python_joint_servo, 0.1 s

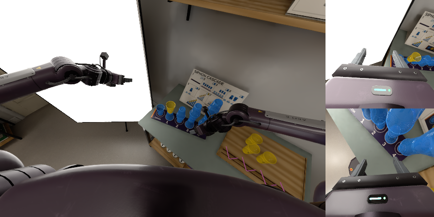R joints 80 62 -111 120 -45 -22 -73, 412 -178 948, 25 22 -94, 53 -85 -6, 78. L joints 109 74 -117 114 -33 -15 -75, 598 273 1148, 72 -22 -66, -29 -96 0, 78. Torso joints 864. Base. Camera 127 7 1563, 56 5 -83, 9 -100 0
right.servo_j([1.398, 1.080, -1.936, 2.091, -0.794, -0.383, -1.282])
right.gripper.move(0.078)
left.servo_j([1.898, 1.296, -2.039, 1.981, -0.577, -0.263, -1.310])
left.gripper.move(0.078)
torso.move(0.864)
base.move(0.000, 0.000, 0.000)

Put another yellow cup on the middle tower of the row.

right.servo_j([1.369, 1.261, -1.968, 2.095, -0.704, -0.318, -1.509])
left.servo_j([1.897, 1.295, -2.038, 1.980, -0.577, -0.264, -1.309])
